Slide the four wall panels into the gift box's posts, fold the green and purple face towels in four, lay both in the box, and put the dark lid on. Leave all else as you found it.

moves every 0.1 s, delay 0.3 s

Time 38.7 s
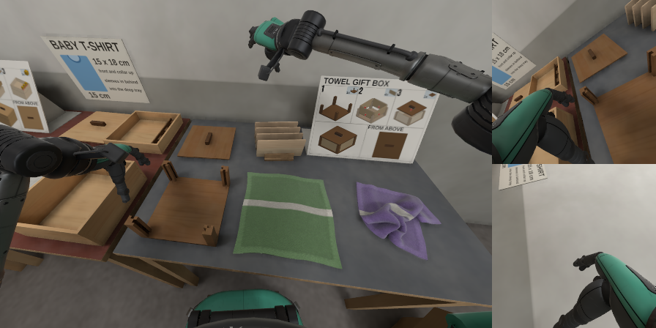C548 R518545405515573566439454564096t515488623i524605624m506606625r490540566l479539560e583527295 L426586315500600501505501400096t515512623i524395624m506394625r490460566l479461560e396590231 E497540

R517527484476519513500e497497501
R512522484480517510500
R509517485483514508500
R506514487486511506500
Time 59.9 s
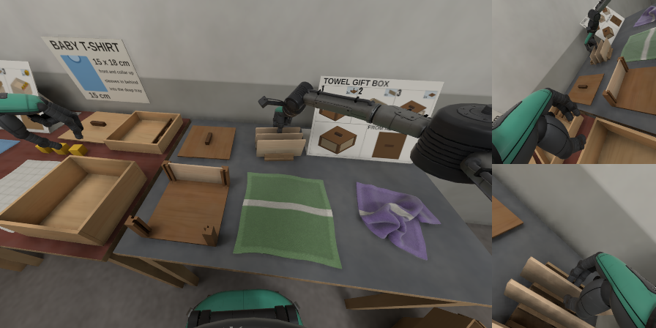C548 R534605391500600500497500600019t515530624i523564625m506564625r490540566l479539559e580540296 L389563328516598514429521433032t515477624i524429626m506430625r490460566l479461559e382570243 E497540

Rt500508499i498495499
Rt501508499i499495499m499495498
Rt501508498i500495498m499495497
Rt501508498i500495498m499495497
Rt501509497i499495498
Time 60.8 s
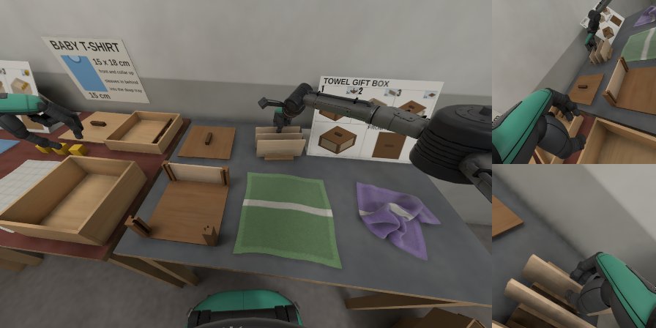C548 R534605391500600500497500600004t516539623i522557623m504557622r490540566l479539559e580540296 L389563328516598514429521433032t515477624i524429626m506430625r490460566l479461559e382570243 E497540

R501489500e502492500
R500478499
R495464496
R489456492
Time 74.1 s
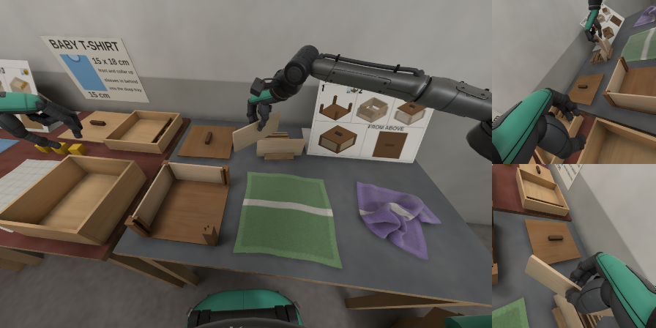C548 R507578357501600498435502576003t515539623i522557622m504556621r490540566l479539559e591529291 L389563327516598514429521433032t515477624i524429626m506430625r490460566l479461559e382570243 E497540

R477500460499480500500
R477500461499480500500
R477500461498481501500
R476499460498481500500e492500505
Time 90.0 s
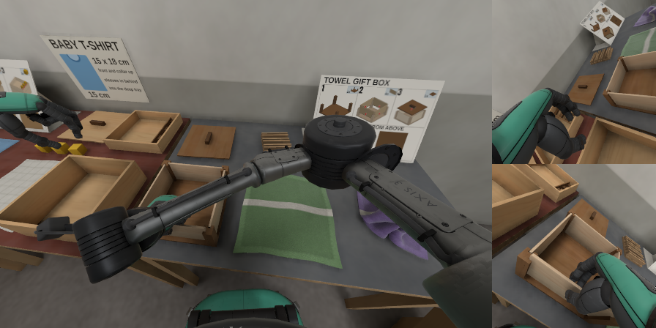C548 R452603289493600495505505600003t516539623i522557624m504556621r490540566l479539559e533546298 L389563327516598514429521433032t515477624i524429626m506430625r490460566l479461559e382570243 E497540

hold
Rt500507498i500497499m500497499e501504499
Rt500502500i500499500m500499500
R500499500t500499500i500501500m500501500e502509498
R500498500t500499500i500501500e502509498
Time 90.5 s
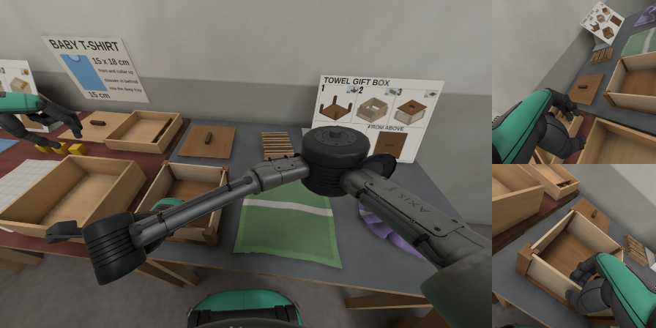C548 R452605290493600496505505600003t516539623i522557624m504556621r490540566l479539559e534551297 L389563327516598514429521433032t515477624i524429626m506430625r490460566l479461559e382570243 E497540

R500490499t500498500i500502500m500502500
R500480500m500502500
R500468500e499482504
R501461500t500496500i500502501m501503502e498471506
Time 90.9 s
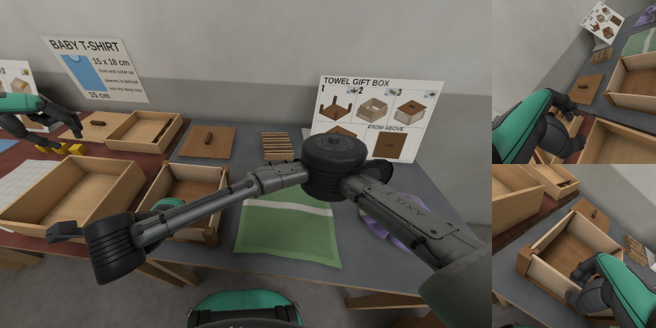C548 R453605290493600495505505600006t516537624i522558624m504557621r490540566l479539559e534554296 L389563327516598514429521433032t515477624i524429626m506430625r490460566l479461559e382570243 E497540

R500464499t500495500i501503501m502503503e498466506
R500474499i501503501m502503503e498470504
R500485499i501503500m501503502e499482502
Rt500498500i501502500
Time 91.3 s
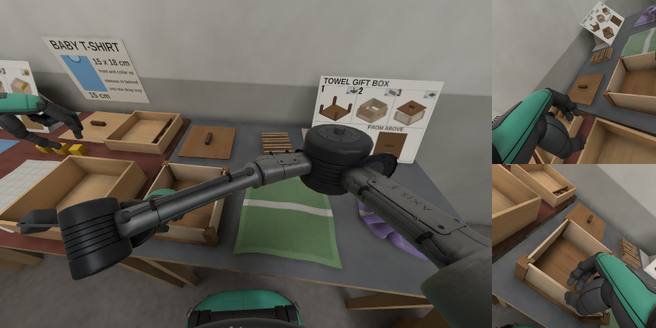C548 R453592290493600496506505600011t516534624i522560624m504560622r490540566l479539559e534544298 L389563328516598514429521433032t515477624i524429626m506430625r490460566l479461559e382570243 E497540

Rm501502501
hold
hold
R500500500 B496498495
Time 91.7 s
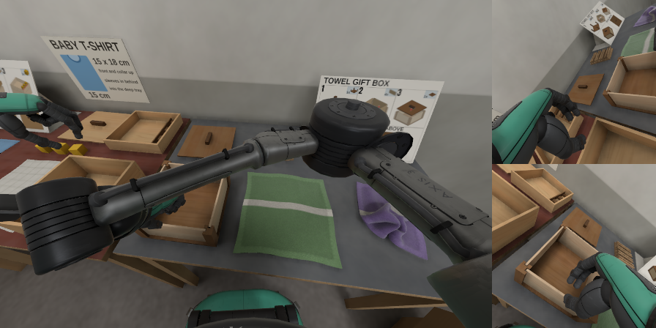C548 R453587289493600496506505600017t516531624i523563625m506563624r490540566l479539559e533539299 L389563327516598514429521433032t515477624i524429626m506430625r490460566l479461559e382570243 E497540

B486494481
B473489462
L504496496501500501500 B462485447
B457483442
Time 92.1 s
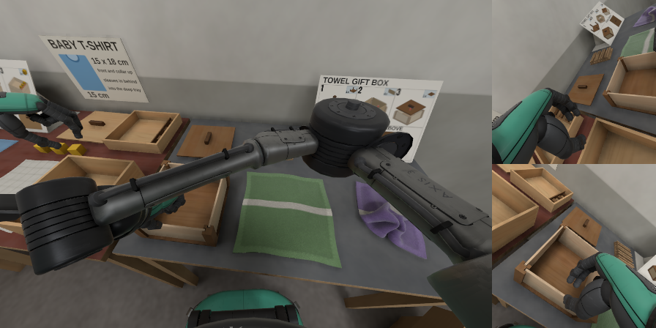C548 R453587289493600495506505600019t515530624i524563625m507564625r490540566l479539559e534539297 L389564327516598514429521433032t515477624i524429626m506430625r490460566l479461559e383570242 E497540

B460484446
B470488459
B485494478
hold
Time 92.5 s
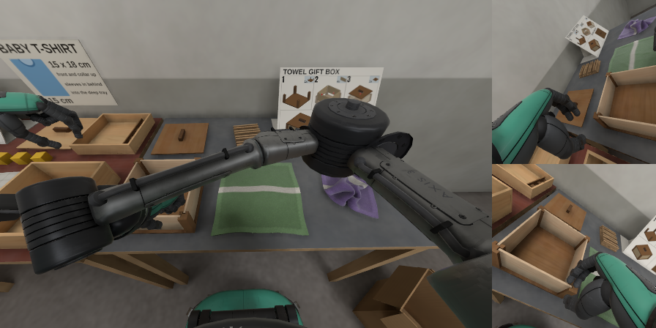C548 R452586290492600496506505600019t515530624i524563625m507564625r490540566l479539559e532540299 L389562328515598515429521433032t515477624i524429626m506430625r490460566l479461559e381570244 E497540

L496504505
hold
hold
hold
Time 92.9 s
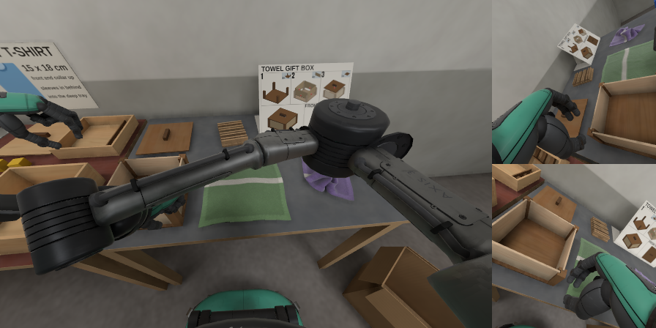C548 R453587289493600495506505600019t515530624i524563625m507564625r490540566l479539559e534539298 L389563327515598514429521433032t515477624i524429626m506430625r490460566l479461559e383570243 E497540

hold
hold
hold
hold
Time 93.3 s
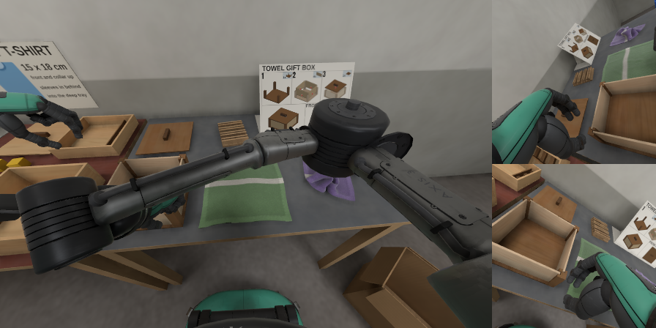C548 R452586290493600496506505600019t515530624i524563625m507564625r490540566l479539559e533539299 L389563328515598514429521433032t515477624i524429626m506430625r490460566l479461559e382570244 E497540

hold
R508500508t500495500i500506500m500506500e510491503 L511499504500498500500
R517500518t500494500i500507500m500507500e522484506 L523499510499495501500
R528499530501499499500e535485508 L537500517498492501500
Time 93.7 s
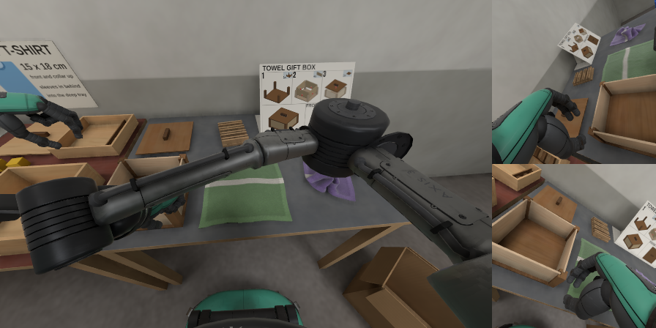C548 R453587289493600495506505600019t515530624i524563625m507564625r490540566l479539559e533539299 L389563328515598514429521433032t515477624i524429626m506430625r490460566l479461559e382570243 E497540

R535499537e544492507 L546500521497489501500
R538500541500498499500e548496504 L551502523497488501500
R539500542500498499500e550496501 L551503523498488501500
R539500542501498499500e549497498 L549507523498487501500
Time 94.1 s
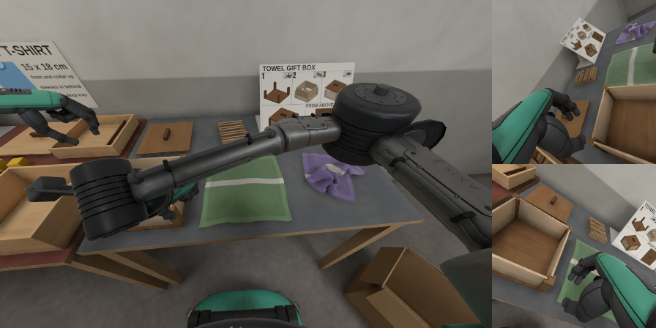C548 R462586300494600496505504600031t515524624i524570625m507570625r490540566l479539559e546534301 L402563333513598513436518425032t515477624i524429626m506430625r490460566l479461559e384571246 E497540

R539500542e546497495 L548510522498487501500
R539499543501499499500e544503492 L546513521498487501500
R540499543501499499500 L544516520498488501500
R540500543501498499500 L542519519498488501500
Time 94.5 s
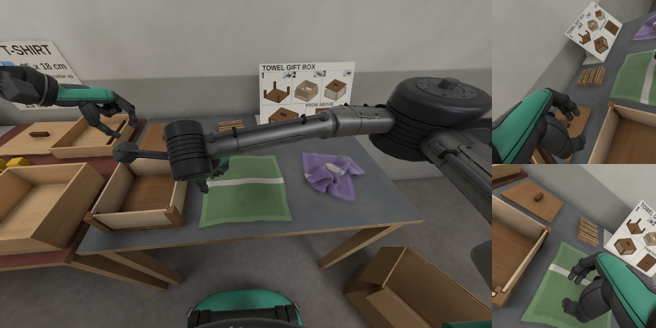C548 R476587315495600496502504600032t515524624i524570625m507571625r490540566l479539559e561533301 L419565342509599511448514416032t515477624i524429626m506430625r490460566l479461559e387572252 E497540

R539500542 L539522518498488501500
R538501542501499499500 L536525516498488501500
R537502541501499499500 L533528515498488501500
R535507539501498499500 L531530514498489501500
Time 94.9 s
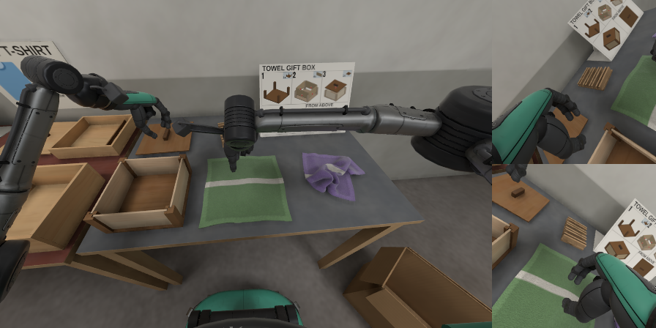C548 R493587332496600497500503600032t515524624i524570625m507571625r490540566l479539559e578534297 L437572350506599509463510408032t515477624i524429626m506430625r490460566l479461559e394575260 E497540

R534512537e517502491 L528531513498489501500
R531519533501499499500 L525532511498489501500
R528522530502499499500 L523533510498490501500
R523527526 L521533509498491501500
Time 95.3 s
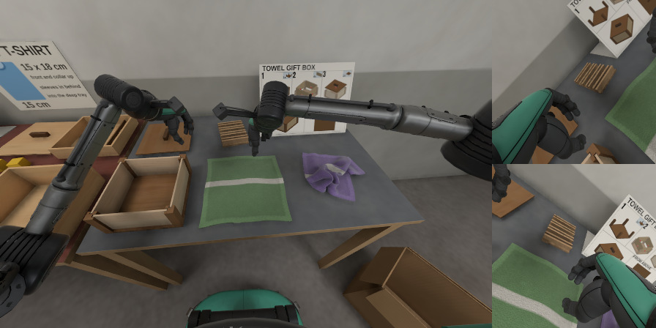C548 R508589349498600498498502600032t515524624i524570625m507571625r490540566l479539559e588536293 L450584356503600506478506403032t515477624i524429626m506430625r490460566l479461559e403579266 E497540

R520530523501499500500 L519534508498491501500
R517533518501498499500 L517535508498491501500
R515532516 L515534507499492501500
R511529512e498509500 L513530505499493501500
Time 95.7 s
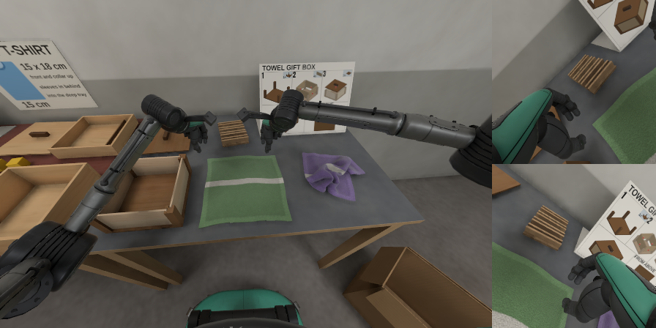C548 R520600362499600499496501600032t515524624i524570625m507571625r490540566l479539559e592540290 L460599361501600502494502400032t515477624i524429626m506430625r490460566l479461559e414583269 E497540

R508524509e497506501 L510524504499494501500
R504513505501500500500 L506514503
hold
hold
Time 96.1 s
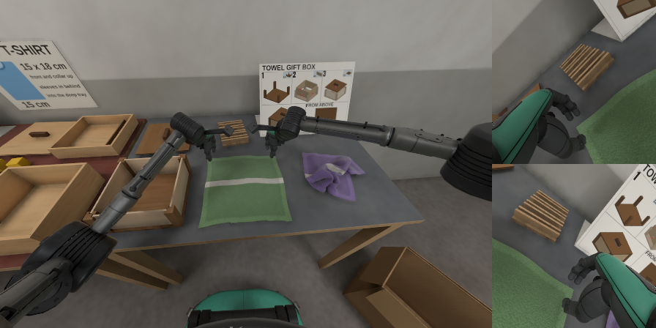C548 R525611366500600499494501600032t515524624i524570625m507571625r490540566l479539559e591543290 L465611363500600500503500400032t515477624i524429626m506430625r490460566l479461559e419586269 E497540

hold
hold
R500507500 L500507500
R500514500 L501513500
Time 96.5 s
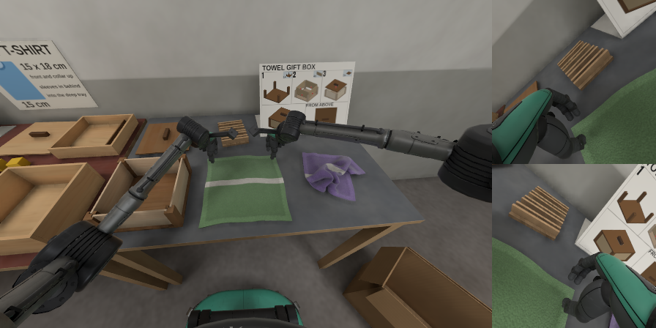C548 R525613368500600500494500600032t515524624i524570625m507571625r490540566l479539559e591544290 L466613363500600500505500400032t515477624i524429626m506430625r490460566l479461559e421586270 E497540

R500517500 L501517500
R500513500 L500514499
R500508500 L500509499
hold
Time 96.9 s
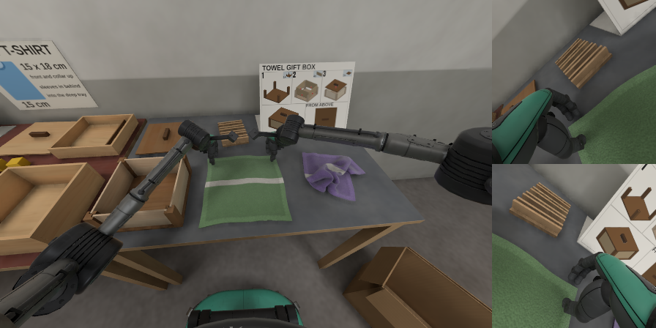C548 R525618368500600500494500600032t515524624i524570625m507571625r490540566l479539559e590546290 L466617363500600500505500400032t515477624i524429626m506430625r490460566l479461559e422587269 E497540

Rt500498501 Lt500499500i500502499m500501500
Lt501495500i499505499m500503500r500499498l500499498
Rt500500501i500499500m500498500 Lt501491499i499506499m500504499r500500497l501500497
Rt500503500i500497500m500495500 Lt501488498i499506499m500505499l501499497
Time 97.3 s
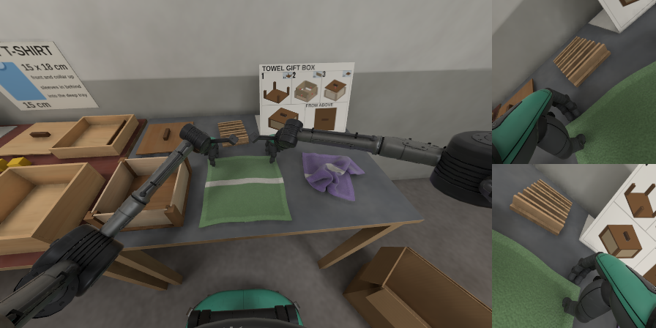C548 R525619368500600500495500600031t515525624i524570625m507571625r490540566l479539559e590547291 L466618364500600500505500400031t515476623i524430625m506430625r490460566l479461559e422588269 E497540

Rt500504500 Lt501488497i500505499m500505498r500500497l501499497
Ri500497500m500495500 Lt501491498i500504499m500504499r500500497
Rt500504500i500497500m500495500 Lt501494499i500504499m500504499l500500498
Rt500504500i500497500m500495500 Li500503500r500500497l500500498
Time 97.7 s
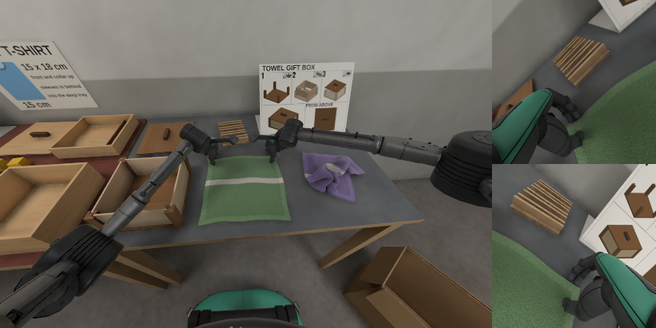C548 R525619368500600500495500600028t515525624i524569625m507568625r490540566l479539559e590547291 L466619364500600500505500400018t515468622i523436624m506434624r490460563l479461556e422588269 E497540

Rt500504500i500497500m500495500 Lt501497500i500503500m500503500l500500498
Rt500505500i500497500m500495500 Lt501496500i500503500r500499497l500499498
Rt500505500i500497500m500495500 Lt501496499i500504499m500502500l500499498
Rt500505500i500497501m500495500 Lt501495499i499505499m500503500r500499498
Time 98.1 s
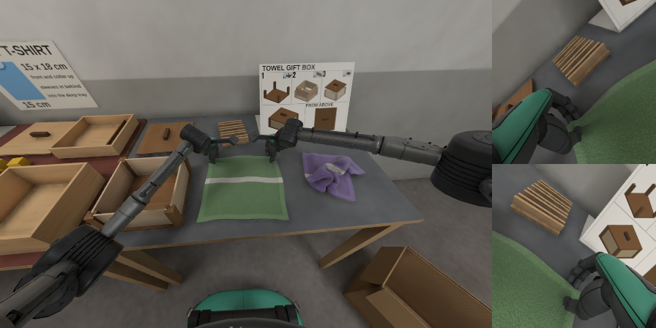C548 R525619368500600500494500600020t515528624i524565625m507561625r490540566l479539559e590547291 L466619364500600500505500400009t516463621i523439624m506439623r490460559l479460553e422588269 E497540

Rt500505500i500497501m500495500 Lr500499498l500499499
Rt500506500i500496500m500495500
Rt500506500i500494500m500495500 Lt500495499i500505499m500502499r500499499
Rt500507500i500494500m500494500 Lr500498499
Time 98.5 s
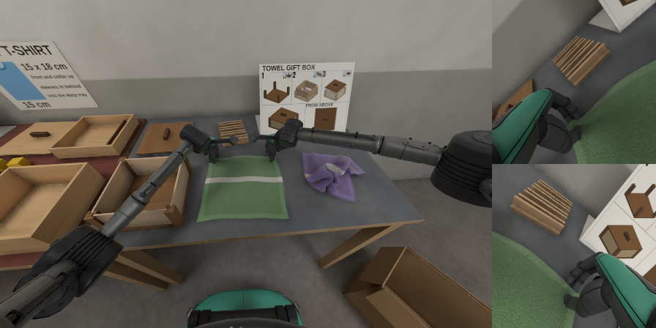C548 R525619368500600500494500600012t515531625i524561626m507555625r490540566l479539559e590547291 L466619364500600501505501400005t516461621i523440624m506441623r490459557l478459551e422588269 E497540

Rt500502500i500494500m500494500 Lm500502499
Rt501502499i500493499 Lt500495499i499505499m500503500
Ri500493499
Ri500494499 Lt500494499
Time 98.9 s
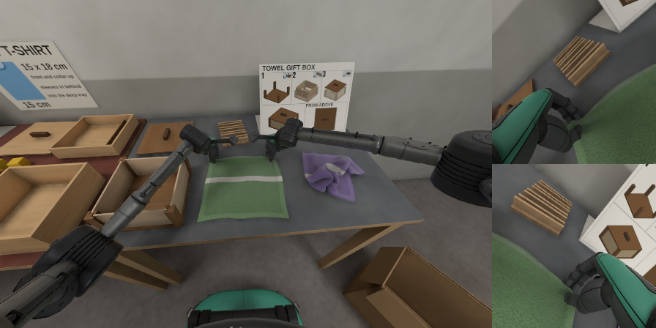C548 R525619368500600500494500600005t514534626i524556626m507551626r490540566l479539559e590547291 L466619364500600501505501400004t516460622i523441624m506442623r490457556l478458551e422588269 E497540

Rt501507498i499498499m499496498 Lt500493498i499505498m500503499
Rt501512497i498497498m499494497r500500499l500500499 Li499506498
Rt502518495i497495497m498491495r500500497l500500497 Lt500493498
Rt502520494i498494497m498491495l501500497 Lm500503499
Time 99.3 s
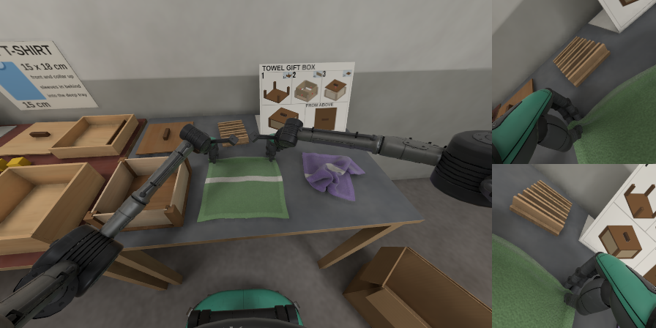C548 R525619368500600500495500600002t515533625i525550626m507549627r490540566l479539559e590547291 L466619364500600501505501400003t516460622i523442625m506443624r490457556l478458551e422588269 E497540

Rr500500497
Rm499491495r500500497l501501498
Rl501500498 Lt500493498
Rr500500497l500500498
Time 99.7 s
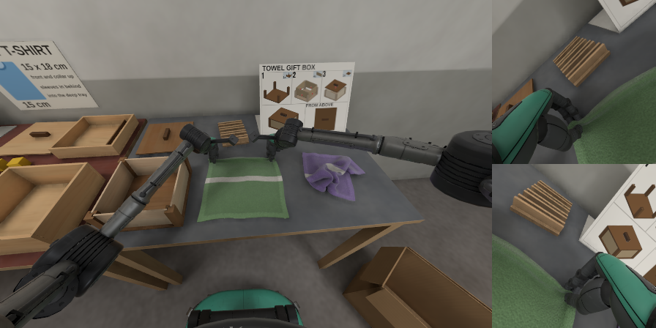C548 R525619368500600500494500600000t514534625i523549625m506549626r490540563l479539557e590547291 L466619364500600501505501400003t516460622i523442625m506443624r490457556l478458551e422588269 E497540

Rr500500497l500500498
R501503499l500500498 L499503500m500504499
R502495495r500501497l500501498 L499496496
R502485490501500500500 L500486490500500500500
R503471483502500500500l500501499 L501472482502500500500t500492497i499507498
R502462475502500500500r499501499l500501499e520483489 L501461475
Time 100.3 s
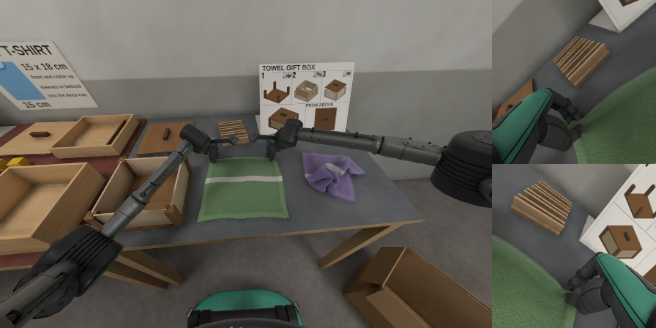C548 R525619368500600500494500600000t514534625i523549625m505549626r490540559l479540553e590547291 L466619364500600500505500400003t516460622i523442625m506443624r490457556l478458551e422588269 E497540

R503460466502500500500e522482486 L501460467502500500500
R503465460502500500500r499502499l500501499e523485483 L501465461502500500500
R503475454502499500500e523490481 L502475454502500500500
R504486450502499500500e522495480 L502486450502500500500
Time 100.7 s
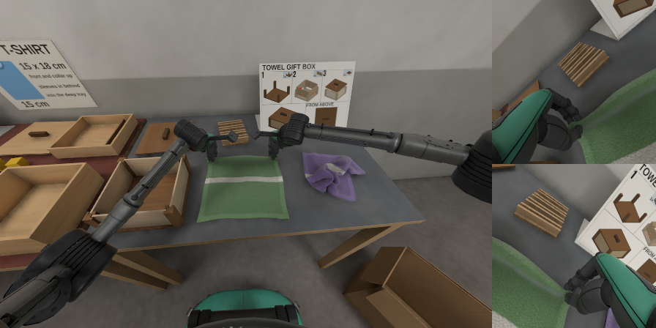C548 R526609361500600502495498600000t514534625i523549625m505549626r490541557l479541552e596543287 L466609357500600502505502400002t517460623i523443625m506444624r490457556l478458551e419588266 E497540

R504501448502500500500e518501481 L502500448
R504512450 L502512450501500501500
R504521455501500500500 L502520455501500501500
R503525461501500500500 L502525460501500500500
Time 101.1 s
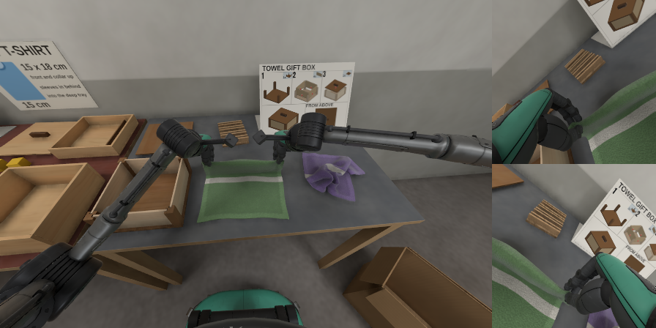C548 R527598341499600507494493600000t514534625i523549625m505549626r490543556l478542551e607539278 L467598337500600507505507400002t517460623i523443625m506444624r490457556l478458551e412591256 E497540

R502526468501500499500 L501526468501499500500
R502525474501500500500 L500526474501499500500e486500473
R502523480501500500500 L500523480501500500500
R501518485 L500518484
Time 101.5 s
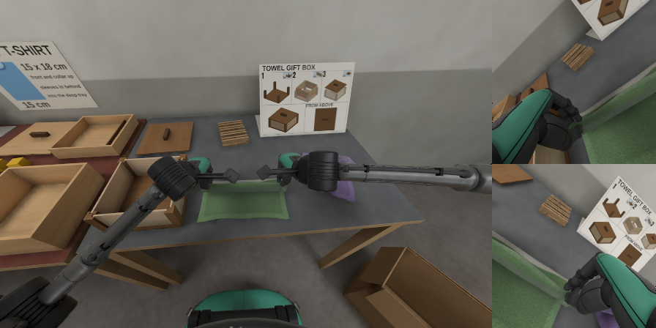C548 R528605325499600509494491599000t514534625i523549625m505549626r490543556l478542551e611543273 L468605321500600509505509401002t517460622i523442625m506444624r490457556l478458551e407594246 E497540

R501511492 L500511491
hold
R501501500
hold
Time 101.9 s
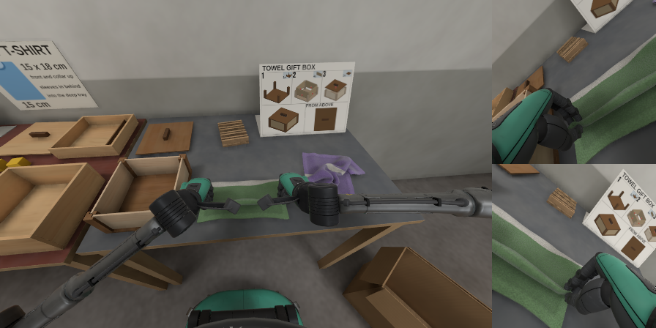C548 R528615316499599510494490599000t514534625i523549625m505549626r490543556l478542551e612548270 L469615312500599510505510401002t517460622i523442625m506444624r490457556l478458551e402594235 E497540

Ri499498499
Rt502511497i500504501m501500498r500499502l500499501 Lt499497499i500502499m500499499r500501502l501501501
Rt502496499i501516501m501514499r500499503l501498505 Lt498508501i500494500m500492501r500503506l500501502
Rt501485499i501524500m501528501r500498508l500499505 Lt498515502i500488500m500487501r500503509l501502507
Rt500481500i500523499m500523500r500499505l501498507 Lt498516501i500488500m500488501
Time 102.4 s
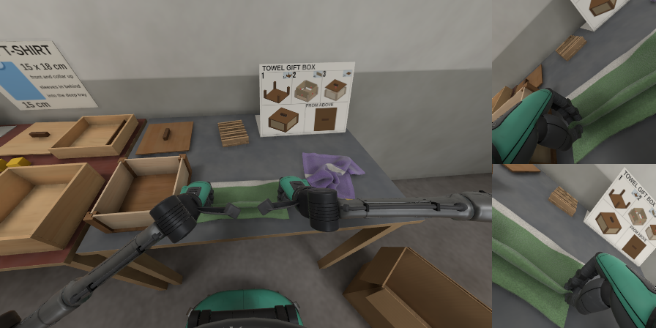C548 R528615315499599510494490599000t514534625i523549625m505549626r490543556l478542551e612548270 L469615311500599510505510401002t517460622i523442625m506443624r490457556l478458551e402594235 E497540

Rt500486500i500515499m500515499 Lt499511501
Rm500504498r500500502 Lt500504500i500497500r500500502l500501502
Rt500499500i500501500r500500502
Rr500500502 Ll500500501
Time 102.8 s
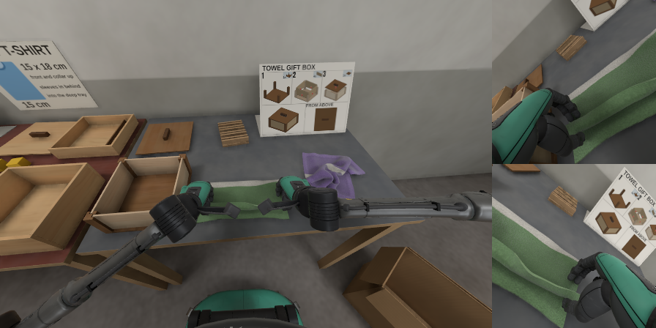C548 R528615316499599510494490599041t515519624i524574626m506575626r490541563l479539558e612548270 L469615312500599510505510401031t515476624i523430625m506430625r490460565l479460558e402594235 E497540

Rr500500502
hold
R500499500 L500499500
L500498499
R500498497497500500500 L501497493497500500500
R500497493492500499500 L500493488493500500500
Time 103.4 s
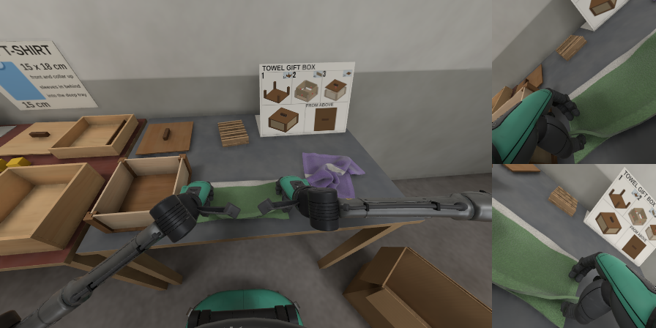C548 R528615316499599510494490599043t515518624i524575626m507576625r490541566l479539559e612548270 L469615312500599510505510401032t515477624i523429625m506429625r490460566l479461559e402594235 E497540

R501492489487500499500e500488503 L497479489492500500500
R499486486484499499500 L493465495494500500500
R493479490488494499500 L489454503
R484477496494488499500 L484452509498500500500
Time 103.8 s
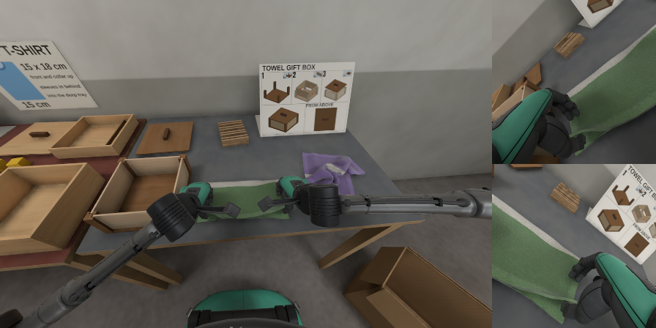C548 R529615314500600503494497600043t515518624i524575626m507576625r490541566l479539559e612547270 L469613308500600504505504400032t515477624i523429625m506429625r490460566l479461559e403594235 E497540

R477484500498484499500 L477456517
R473493502500481499500 L470463523
R471499502500480500500 L463476529500499500500
R471500502500480500500 L458488532
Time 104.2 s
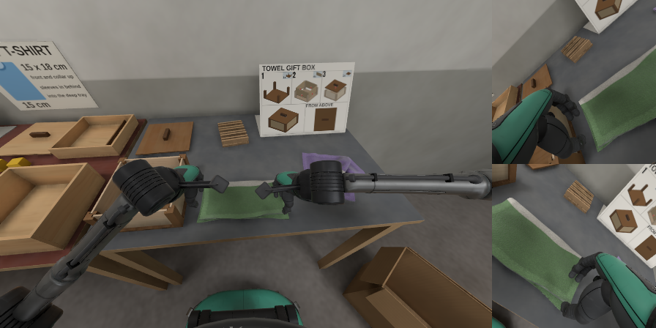C548 R524607310502599490484511598043t515518624i524575626m507576625r490541566l479539559e611542273 L463595310500600500506500400032t515477624i523429625m506429625r490460566l479461559e404593244 E497540

R472500502500480500500e485497516 L457496533
R472499502500480500500 L456499534500499500500
R472499502500480500500 L456500534
R472499502500480500500 L456500534501498500500
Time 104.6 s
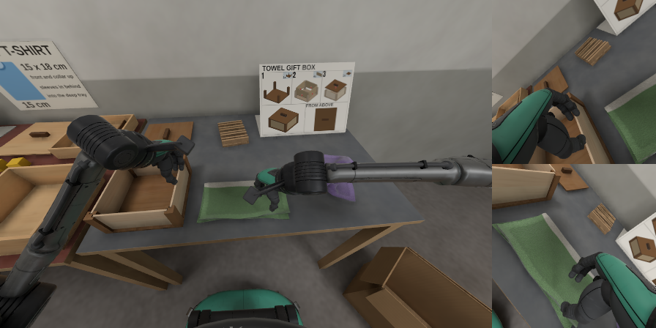C548 R512606311506599490454511588043t515518624i524575626m507576625r490541566l479539559e604541281 L446587323500600500506500400032t515477624i523429625m506429625r490460566l479461559e400587249 E497540

R472499502500480500500 L458500532
R472500502500480500500 L460500530
R472500502500480500500 L468500524501499501500
R472500502499480500500e478496514 L477500518
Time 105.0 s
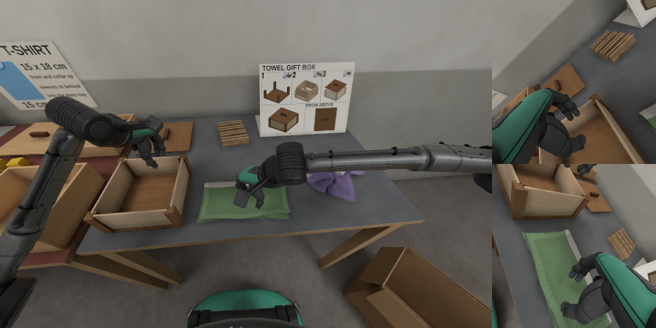C548 R502606312509599492434512574043t515518624i524575626m507576625r490541566l479539559e598541286 L430586335501600499508499400032t515477624i523429625m506429625r490460566l479461559e397584249 E497540

R472499501499480500500e478497513 L488500509
R472499501500480500500e477499512
R472499501500480501500e474499512
R472500502500480501500e474500511
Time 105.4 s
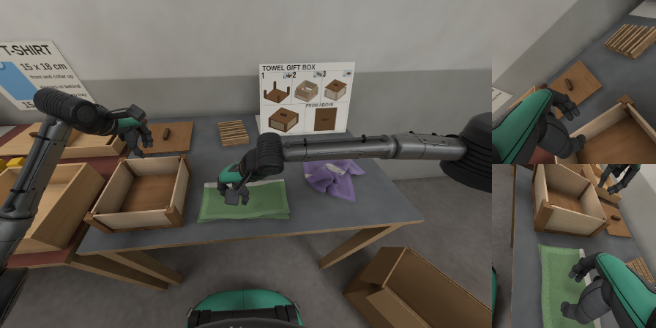C548 R490606313512599494416513552043t515518624i524575626m507576625r490541566l479539559e590540292 L418587344500600500509500400032t515477624i523429625m506429625r490460566l479461559e395581251 E497540

R473501502500480500500
R475503501500480500500
R478508501500480500500
R482512501500482500500
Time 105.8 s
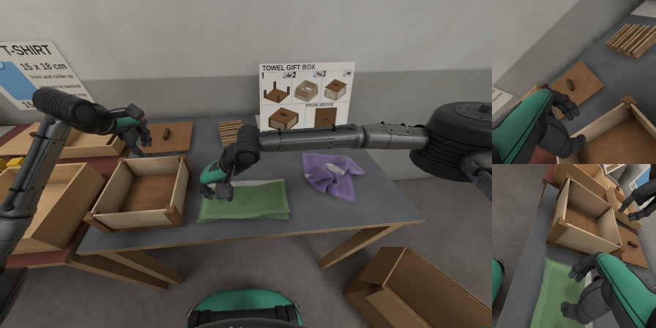C548 R479606314513599497404513526043t515518624i524575626m507576625r490541566l479539559e579539297 L418586345500600500509500400032t515477624i523429625m506429625r490460566l479461559e394581252 E497540

R488513500500485500500
R493510500500489501500
R497506500
hold
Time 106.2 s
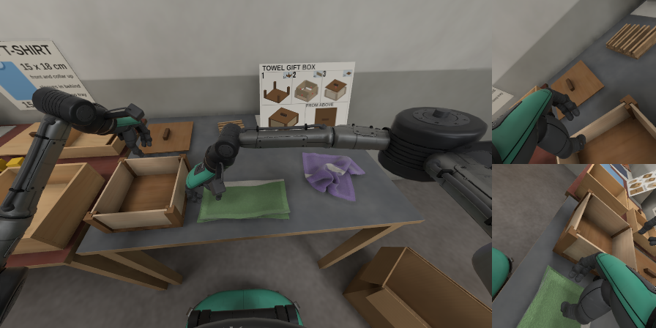C548 R470610314514599500401514500043t515518624i524575626m507576625r490541566l479539559e569543299 L418586345500600500509500400032t515477624i523429625m506429625r490460566l479461559e395581252 E497540

R500500500
hold
R500500501
R498500507500502499500
R496502513500504499500
